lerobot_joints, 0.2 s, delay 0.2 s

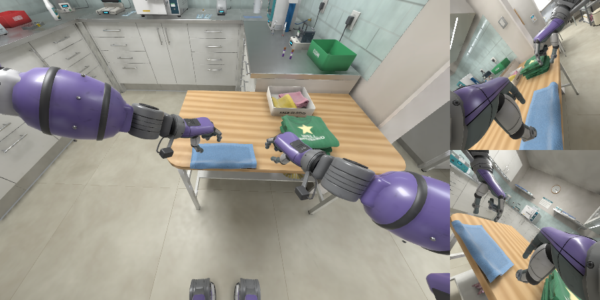R joints 42 66 -44 133 5 -38 57, 464 -154 914, 43 18 -88, 79 39 47, 16, tips 15 25 124, 15 68 126, 6 44 74, -10 40 66. L joints 132 41 -135 112 24 -8 67, 499 52 914, 17 -18 -97, -49 84 -24, 37, tips 14 -11 125, 15 -83 125, 6 -44 74, -10 -40 66. Torso joints 434. Base. Head 0 52. Camera 161 0 1310, 62 0 -78, 0 -100 0
{"right_j1.pos": 41.7, "right_j2.pos": 66.1, "right_j3.pos": -44.4, "right_j4.pos": 133.1, "right_j5.pos": 4.9, "right_j6.pos": -38.0, "right_j7.pos": 56.5, "right_grip.pos": 16, "right_thumb_x.pos": 14.9, "right_thumb_y.pos": 25.4, "right_thumb_z.pos": 124.3, "right_index_x.pos": 15.5, "right_index_y.pos": 68.2, "right_index_z.pos": 125.6, "right_middle_x.pos": 6.1, "right_middle_y.pos": 43.6, "right_middle_z.pos": 74.1, "right_ring_x.pos": -9.8, "right_ring_y.pos": 40.3, "right_ring_z.pos": 65.9, "left_j1.pos": 132.1, "left_j2.pos": 41.4, "left_j3.pos": -135.1, "left_j4.pos": 112.4, "left_j5.pos": 24.5, "left_j6.pos": -8.4, "left_j7.pos": 66.7, "left_grip.pos": 38, "left_thumb_x.pos": 14.3, "left_thumb_y.pos": -11.4, "left_thumb_z.pos": 124.5, "left_index_x.pos": 14.7, "left_index_y.pos": -82.7, "left_index_z.pos": 125.5, "left_middle_x.pos": 6.3, "left_middle_y.pos": -44.0, "left_middle_z.pos": 74.3, "left_ring_x.pos": -9.7, "left_ring_y.pos": -40.4, "left_ring_z.pos": 65.7, "t1.pos": 434.2, "forward.pos": 0.0, "left.pos": 0.0, "turn_left.pos": 0.0, "pan.pos": -0.1, "tilt.pos": 51.7}

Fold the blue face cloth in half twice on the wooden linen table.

{"right_j1.pos": 54.5, "right_j2.pos": 69.3, "right_j3.pos": -51.5, "right_j4.pos": 128.4, "right_j5.pos": 25.4, "right_j6.pos": -33.7, "right_j7.pos": 43.5, "right_grip.pos": 16, "right_thumb_x.pos": 15.0, "right_thumb_y.pos": 25.2, "right_thumb_z.pos": 124.3, "right_index_x.pos": 15.3, "right_index_y.pos": 67.7, "right_index_z.pos": 125.6, "right_middle_x.pos": 5.7, "right_middle_y.pos": 43.5, "right_middle_z.pos": 74.0, "right_ring_x.pos": -9.8, "right_ring_y.pos": 40.6, "right_ring_z.pos": 65.7, "left_j1.pos": 139.0, "left_j2.pos": 24.8, "left_j3.pos": -146.8, "left_j4.pos": 99.9, "left_j5.pos": 21.2, "left_j6.pos": 8.6, "left_j7.pos": 76.5, "left_grip.pos": 43, "left_thumb_x.pos": 15.3, "left_thumb_y.pos": -8.4, "left_thumb_z.pos": 124.5, "left_index_x.pos": 14.7, "left_index_y.pos": -84.8, "left_index_z.pos": 125.5, "left_middle_x.pos": 6.3, "left_middle_y.pos": -43.9, "left_middle_z.pos": 74.3, "left_ring_x.pos": -9.8, "left_ring_y.pos": -40.7, "left_ring_z.pos": 65.4, "t1.pos": 434.2, "forward.pos": 0.1, "left.pos": 0.0, "turn_left.pos": 0.0, "pan.pos": -0.1, "tilt.pos": 51.7}
